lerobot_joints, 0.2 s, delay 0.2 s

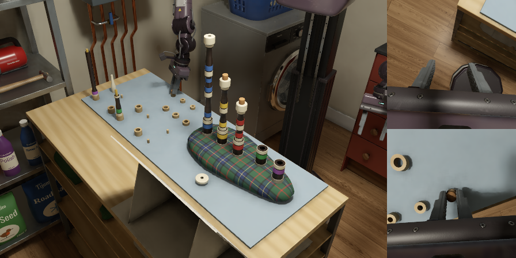R joints 58 78 -122 99 -13 -26 129, 314 -447 39, 26 -14 -96, -49 -87 0, 16. L joints 62 98 -126 130 -9 -38 100, 260 351 141, 34 6 -94, 18 -98 0, 56. Torso joints 930. Base. Camera 1388 502 903, -63 -49 -60, -61 79 0
{"right_j1.pos": 57.5, "right_j2.pos": 78.3, "right_j3.pos": -121.7, "right_j4.pos": 99.5, "right_j5.pos": -13.1, "right_j6.pos": -26.0, "right_j7.pos": 128.8, "right_grip.pos": 15, "left_j1.pos": 62.5, "left_j2.pos": 97.5, "left_j3.pos": -125.6, "left_j4.pos": 130.4, "left_j5.pos": -8.5, "left_j6.pos": -37.9, "left_j7.pos": 100.0, "left_grip.pos": 51, "t1.pos": 929.7, "forward.pos": 0.0, "left.pos": 0.0, "turn_left.pos": 0.0}

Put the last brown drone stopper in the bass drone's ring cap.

{"right_j1.pos": 59.5, "right_j2.pos": 82.4, "right_j3.pos": -120.2, "right_j4.pos": 103.8, "right_j5.pos": -16.2, "right_j6.pos": -26.6, "right_j7.pos": 126.7, "right_grip.pos": 1, "left_j1.pos": 62.4, "left_j2.pos": 97.6, "left_j3.pos": -125.7, "left_j4.pos": 130.4, "left_j5.pos": -8.4, "left_j6.pos": -37.9, "left_j7.pos": 99.9, "left_grip.pos": 51, "t1.pos": 929.8, "forward.pos": 0.0, "left.pos": 0.0, "turn_left.pos": 0.0}
